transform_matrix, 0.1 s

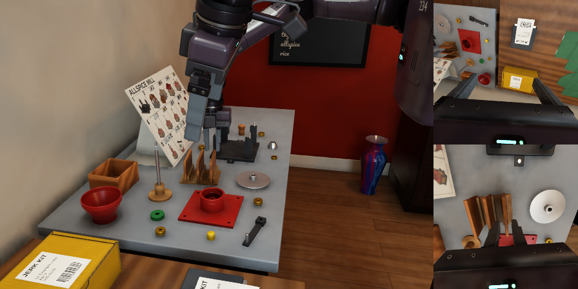R 584 -203 113, 0 1 -100, -100 -8 0, 22. L 479 297 396, 24 -20 -95, 3 98 -19, 110. Base. Camera 360 769 553, 20 -90 -40, -98 -21 -1
right matrix: 0.080 -0.997 -0.003 0.584 -0.997 -0.080 0.008 -0.203 -0.008 0.003 -1.000 0.113; gripper: 0.022
left matrix: -0.971 0.029 0.237 0.479 -0.019 0.980 -0.196 0.297 -0.238 -0.194 -0.952 0.396; gripper: 0.110
base: 0.000 0.000 0.000

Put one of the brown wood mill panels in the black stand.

right matrix: 0.085 -0.996 0.005 0.584 -0.996 -0.085 0.005 -0.202 -0.004 -0.005 -1.000 0.108
left matrix: -0.971 0.029 0.237 0.479 -0.019 0.981 -0.196 0.296 -0.238 -0.194 -0.952 0.396
